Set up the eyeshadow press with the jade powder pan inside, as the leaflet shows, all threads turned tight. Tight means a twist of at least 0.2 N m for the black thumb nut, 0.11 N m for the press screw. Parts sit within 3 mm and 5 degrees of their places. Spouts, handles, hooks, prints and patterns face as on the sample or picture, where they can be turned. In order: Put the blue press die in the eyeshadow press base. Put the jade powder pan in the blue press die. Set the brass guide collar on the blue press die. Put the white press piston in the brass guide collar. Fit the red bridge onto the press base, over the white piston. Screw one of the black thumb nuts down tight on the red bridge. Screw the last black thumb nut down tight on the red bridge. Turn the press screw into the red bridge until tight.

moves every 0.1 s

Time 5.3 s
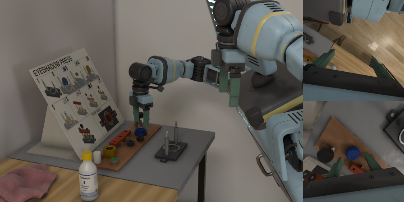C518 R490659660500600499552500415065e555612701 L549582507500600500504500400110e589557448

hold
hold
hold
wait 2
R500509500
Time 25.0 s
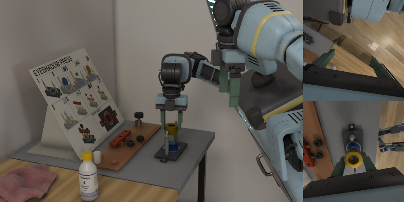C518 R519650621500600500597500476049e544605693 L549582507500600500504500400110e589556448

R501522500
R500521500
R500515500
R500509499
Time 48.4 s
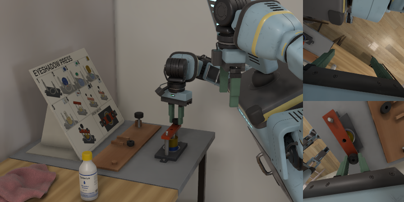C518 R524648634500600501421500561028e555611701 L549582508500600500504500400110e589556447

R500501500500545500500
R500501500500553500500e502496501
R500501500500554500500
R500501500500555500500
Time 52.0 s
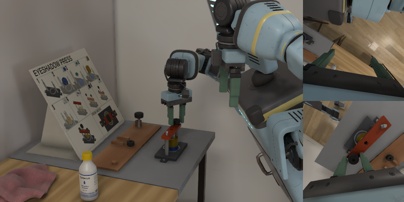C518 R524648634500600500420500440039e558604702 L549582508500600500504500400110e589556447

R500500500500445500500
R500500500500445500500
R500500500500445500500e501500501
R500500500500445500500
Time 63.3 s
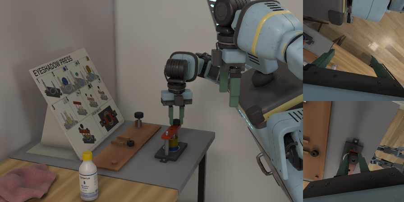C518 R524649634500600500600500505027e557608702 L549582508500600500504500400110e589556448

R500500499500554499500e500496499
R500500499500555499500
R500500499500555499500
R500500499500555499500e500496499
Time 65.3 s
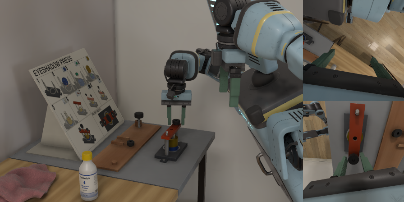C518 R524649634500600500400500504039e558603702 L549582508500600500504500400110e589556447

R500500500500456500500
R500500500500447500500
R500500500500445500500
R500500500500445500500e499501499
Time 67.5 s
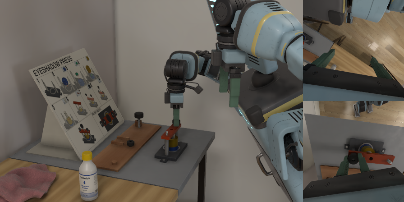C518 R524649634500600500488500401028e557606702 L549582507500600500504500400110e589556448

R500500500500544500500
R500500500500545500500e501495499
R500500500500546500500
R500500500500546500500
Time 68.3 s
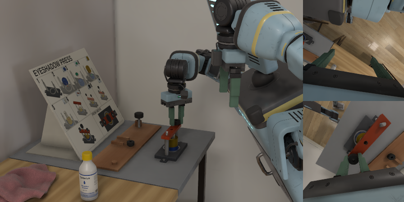C518 R524649634500600500411500454028e558604702 L549582508500600500504500400110e589556448

hold
hold
R500500500500502500512
hold
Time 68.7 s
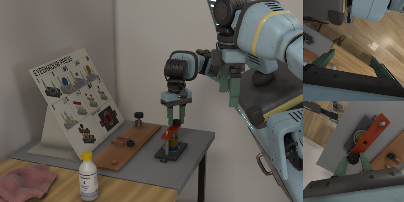C518 R524649634500600500411500455040e558604702 L549582508500600500504500400110e589556448

hold
hold
R500495500500495500500
R500486500500484500500
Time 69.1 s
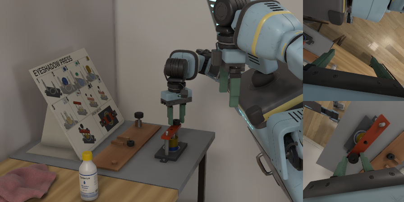C518 R524647634500600499414500450040e558604702 L549582508500600500504500400110e589556448

R499476500500471500500
R497468500500460500500e496487495
R490470500500453500500e492487492
R479480499500451500500e488493492
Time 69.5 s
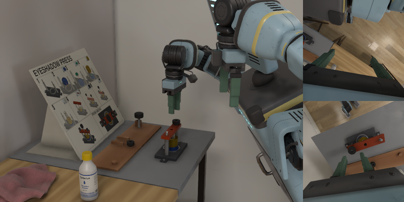C518 R521635634500600500459500409040e556600700 L549582507500600500504500400110e589556448

R469491498500451500500
R463499498500451501500
R460503498500452501500
R459504498500452500500e479504485
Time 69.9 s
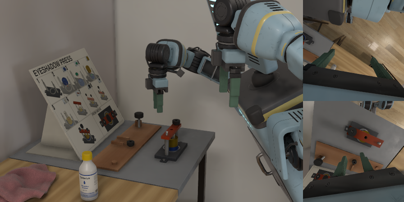C518 R505634633500600499531499405040e547601695 L549582508500600500504500400110e589556448

R460504498500452500500e480502484
R459504498500452501500e480503483
R460505498500452501500e480504482
R463509499500451501500e482505483
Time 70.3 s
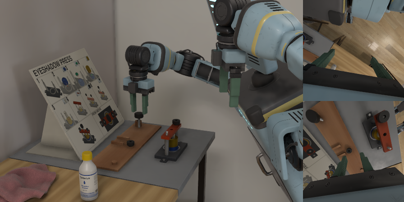C518 R487636632501600500587499450040e538602687 L549582507500600500504500400110e589556448

R470515499500451501500e486508487
R481526499500450501500e493511495
R491535500500450501500
R497540500500451501500
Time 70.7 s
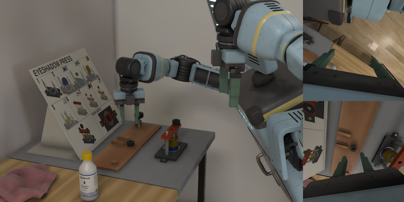C518 R480649632501600500597499523040e534607683 L549582507500600500504500400110e589556448

R500538500500455501500
R501530500500465500500
R500519500500477500500e502506502
R500510500499488501500e502500502
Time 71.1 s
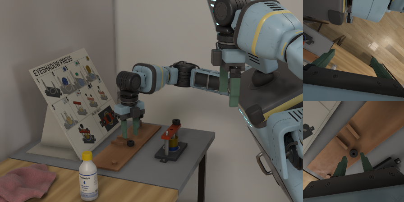C518 R480660632500600500577500564040e535613684 L549582508499600500504500400110e589555447

R500504500500495500500e501499501
R500502500500498500500e500501500
Re500501500
hold
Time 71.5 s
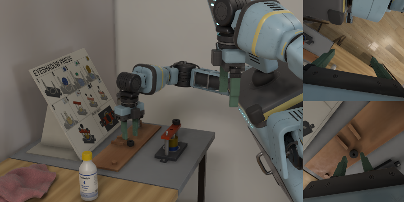C518 R480661632500600500575500566040e535613685 L549582508500600500504500400110e589555447

R501500500
hold
hold
R500509500
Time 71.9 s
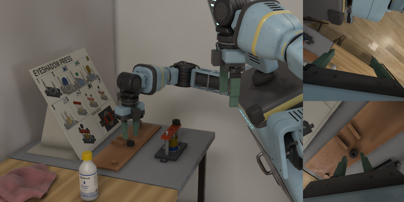C518 R480661632500600500575500566040e535614685 L549582507500600500504500400110e589555447

R501519500
R501521500
R500516500500500500482
R500508500
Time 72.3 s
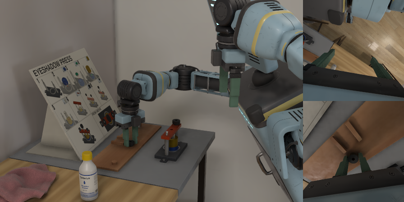C518 R480669632500600500575500566028e535617685 L549582508500600500504500400110e589555447

R500503500
hold
R500500499500498500500
R502491498500489500500
R506480496500477500490
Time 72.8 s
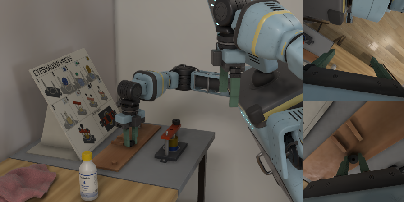C518 R481668631500600500570500571028e535617685 L549583508500600500504500400110e589555447

R516471489500464500500e500486500
R527468482500455500500e502485502
R533468478500451499500e501488501
R534468477500449499500e499488498
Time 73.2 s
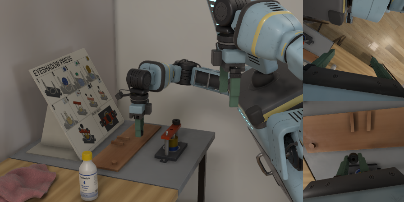C518 R491654624500600500514500599028e536611686 L549582507500600500504500400110e589556448

R534469476500449499500e497486495
R535469475500450500500
R535470476500450499500
R532472478500452499500
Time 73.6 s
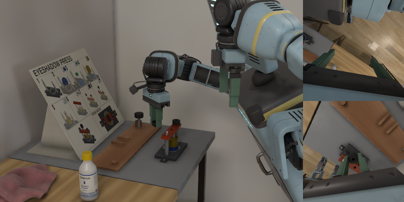C518 R506641614500600500441500580028e534606683 L549583507500600500504500400110e589556447

R523482484500462499500e495491492
R513494491500475499500
R506500496499486499500
R502500498499494500500
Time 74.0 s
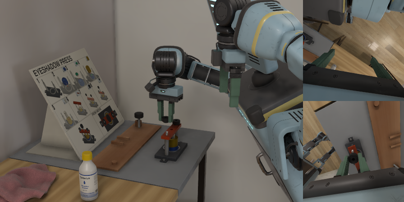C518 R513636609500600500413500549028e532604680 L549582507500600500504500400110e589556447

R501500500500498500500
hold
hold
hold
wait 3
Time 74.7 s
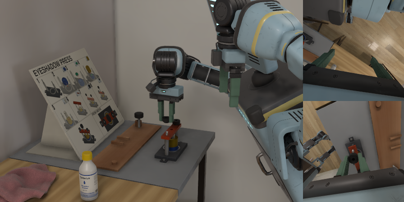C518 R514636609501600500412500547028e532604680 L549582508500600500504500400110e589556447

R500511499
R501521499
R501521500
R500515500
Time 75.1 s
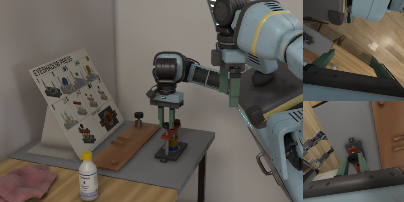C518 R514643609500600500412500547028e532607681 L549582508500600500504500400110e589556447

R500513500
R500512500
R500509500
hold
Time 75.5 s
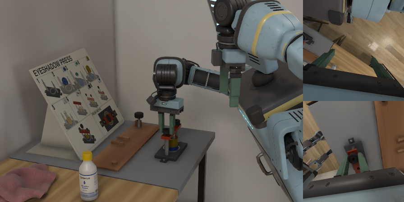C518 R514647609500600500412500547028e532610681 L549582508500600500504500400110e589556447

hold
R499501499500523501500e501496501
R500501499500546501500
R500501499500553500500
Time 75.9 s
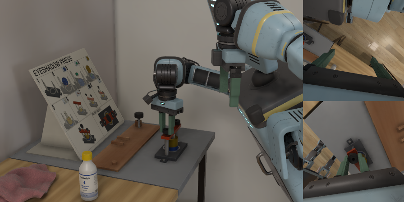C518 R514647609500600500432500574028e532609681 L549582508500600500504500400110e589556447

R499501499500554500500e502492502
R499501499500554500500
R499501500500554500500
R499501500500555500500
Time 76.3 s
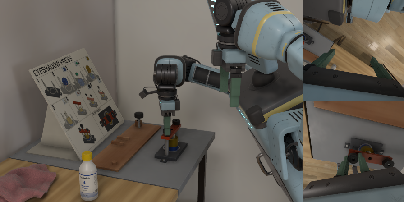C518 R514647609500600500506500600028e533606682 L549582508500600500504500400110e589556448

R500501500501555500500e500494500
R499501500501554500500
R500501500500554500500e502493500
R500501500500554500500
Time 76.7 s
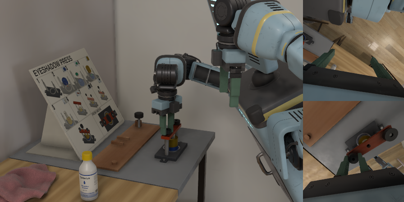C518 R514647609500600499577501563028e534604682 L549583508500600500504500400110e589556447

R500501500501554499500
R500501500500554500500e502492500
R500501500500554500500
R500501500500554499500
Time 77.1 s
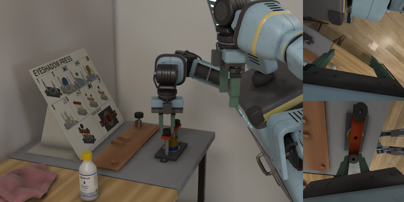C518 R514647609499600500599500487028e535601682 L549582507500600500504500400110e589556448

R500501500500554499500e501494499
R500501500500554500500
R500501500500554500500
R500501500500554499500e502493500
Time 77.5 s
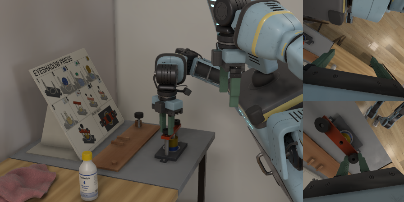C518 R514647609499600500558500419028e535599682 L549582508500600500504500400110e589556447

R500501500500554499500
R500501500500553500500
R500501500500554500500e502492499
R500501500500554499500
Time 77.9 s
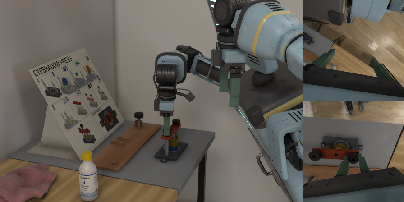C518 R514647609500600500480500402028e536595682 L549582508500600500504500400110e589556448

R500501500500554500500
R500501500500554500500e502493499
R500501500500554500500
R500501500500553500500
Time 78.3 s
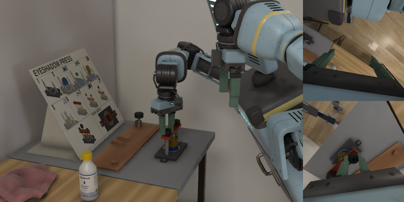C518 R514647609500600500415500448028e537592682 L549582507500600500504500400110e589556448

R500501500500550500512e502493499
R500501500500531500500
R500500499500511500500
hold
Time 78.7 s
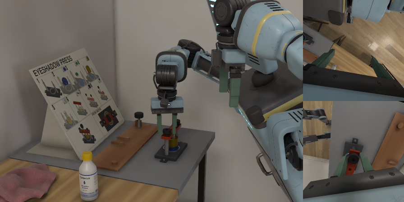C518 R514648608500600500400500493040e537590682 L549582507500600500504500400110e589556448

R500500500500496500500
R500500500500476500500
R500500500500456500500e499505502
R500500500500447500500
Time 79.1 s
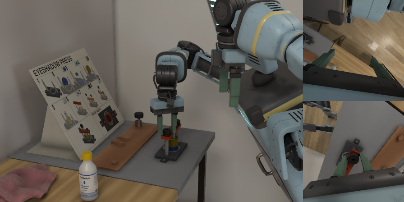C518 R514648608500600500409500460040e537592682 L549582508500600500504500400110e589556448

R500499500500445500500
R500500500500445499500e498506501
R499500500500445500500
R500500500500445500500
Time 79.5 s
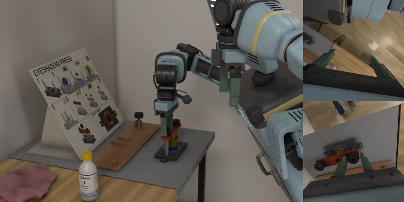C518 R514648608500600500468500405040e536595682 L549582508500600500504500400110e589556447

R500500500500445500500e498507500
R500500500500446500500
R500500500500446500500
R500500500500445500500e499505501
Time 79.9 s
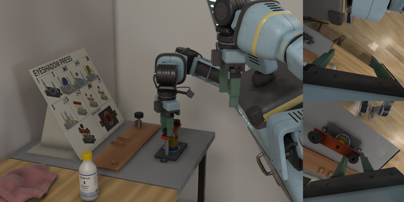C518 R514648608500600500548500412040e535599682 L549582507500600500504500400110e589556448

R500500500500445500500
R500500500500445500500
R500501500500445500500e498506499
R500500500500445500500
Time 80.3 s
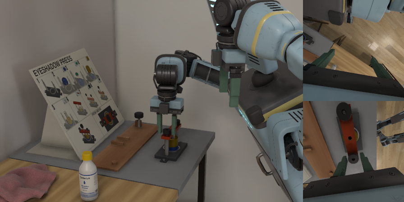C518 R514648608500600500597500477040e534601682 L549582508500600500504500400110e589556447

R500500500500445500500
R500500500500445500500e498505498
R500500500500446500500
R500500500500446500500
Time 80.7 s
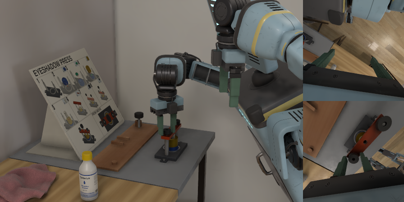C518 R514648609500600500583500556040e534604682 L549582508500600500504500400110e589556447

R500501500500445500500e498505499
R500500500500445500500
R500500500500445500500
R500500500500445500500e499504500
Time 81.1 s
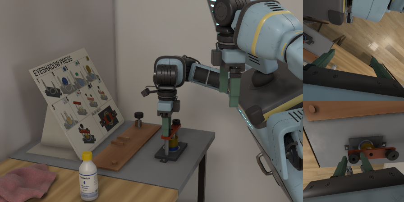C518 R514648609500600500513500599040e533607682 L549582507500600500504500400110e589556447

R500500500500445500500
R500500500500445500500
R500500500500445500500e499503499
R500500500500445500500
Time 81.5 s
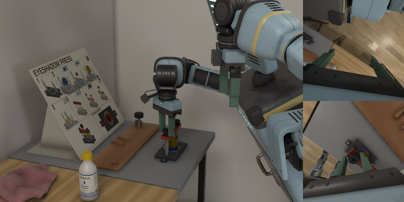C518 R514648609500600500436500577040e532608681 L549582508500600500504500400110e589556448

R500499500499449500482
R500500500499469500500
R500501500500489500500
R500500500
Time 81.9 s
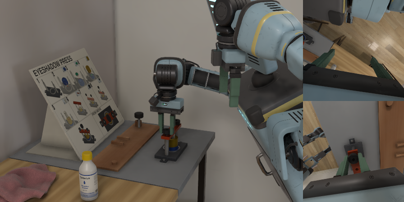C518 R514648609500600500407500537028e532610681 L549582508500600500504500400110e589556448

hold
hold
R500500500500523500490
R500500500500547500500e502493502
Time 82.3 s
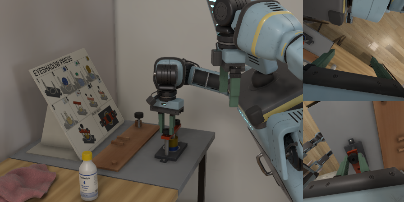C518 R514648609500600500419500558028e532610681 L549582508500600500504500400110e589556448

R500500500501555500500
R500500500501555500500
R500500500500555500500e501493499
R500500500500554500500
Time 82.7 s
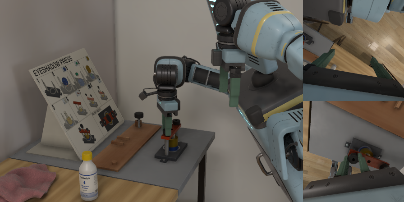C518 R514648609500600500488500599028e533607682 L549582508500600500504500400110e589556448

R500500500500554500500
R500500500500555499500e500494500
R500500500500555499500
R500500500500555500500
